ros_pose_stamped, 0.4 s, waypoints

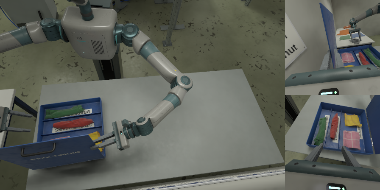R 592 -326 1018, -14 60 -79, 97 24 0, 80. L 725 121 1194, 35 -90 -25, -94 -34 -10, 15. Base. Camera 874 332 2045, -45 1 -89, -6 100 4
right_pose: {position: {x: 0.5922, y: -0.3256, z: 1.0181}, orientation: {x: -0.585, y: -0.743, z: -0.201, w: 0.255}}
right_gripper: {position: 0.0801}
left_pose: {position: {x: 0.7245, y: 0.1210, z: 1.1940}, orientation: {x: 0.629, y: -0.478, z: 0.523, w: 0.321}}
left_gripper: {position: 0.0154}
base: {forward: 0.0000, left: 0.0000, turn_left: 0.000}

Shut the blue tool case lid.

right_pose: {position: {x: 0.5918, y: -0.3260, z: 1.0176}, orientation: {x: -0.586, y: -0.746, z: -0.197, w: 0.249}}
left_pose: {position: {x: 0.7206, y: 0.1187, z: 1.1940}, orientation: {x: 0.627, y: -0.478, z: 0.525, w: 0.320}}
left_gripper: {position: 0.0152}
base: {forward: 0.0002, left: 0.0004, turn_left: 0.000}
